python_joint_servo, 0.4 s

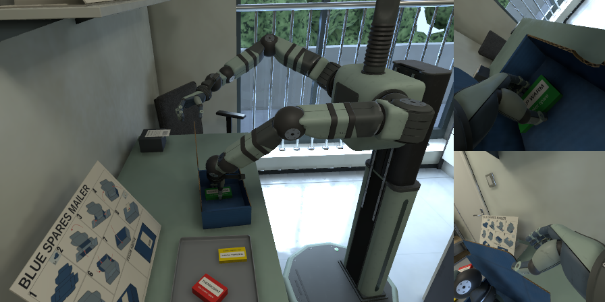R joints 122 43 35 88 -16 -16 -4, 626 -135 302, 1 87 -50, 99 4 9, 50, tips 13 8 105, 17 71 106, 3 71 105, -10 71 102. L joints 95 -8 18 55 -23 -32 -68, 545 -53 18, 0 0 -100, 0 100 0, 53, tips 13 -6 105, 18 -71 106, 3 -71 105, -10 -71 102. Torso joints 731. Base. Camera 621 853 693, -10 -87 -48, -99 13 -2
right.servo_j([2.132, 0.753, 0.607, 1.540, -0.280, -0.279, -0.065])
right.gripper.move(0.050)
right.move_thumb(0.013, 0.008, 0.105)
right.move_index(0.017, 0.071, 0.106)
right.move_middle(0.003, 0.071, 0.105)
right.move_ring(-0.010, 0.071, 0.102)
left.servo_j([1.655, -0.136, 0.311, 0.954, -0.405, -0.562, -1.184])
left.gripper.move(0.053)
left.move_thumb(0.013, -0.006, 0.105)
left.move_index(0.018, -0.071, 0.106)
left.move_middle(0.003, -0.071, 0.105)
left.move_ring(-0.010, -0.071, 0.102)
torso.move(0.731)
base.move(0.000, 0.000, 0.000)

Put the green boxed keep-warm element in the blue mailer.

left.servo_j([1.649, -0.137, 0.309, 0.950, -0.405, -0.560, -1.186])
left.gripper.move(0.038)
left.move_thumb(0.012, -0.021, 0.104)
left.move_index(0.018, -0.062, 0.105)
left.move_middle(0.003, -0.066, 0.104)
left.move_ring(-0.010, -0.068, 0.102)
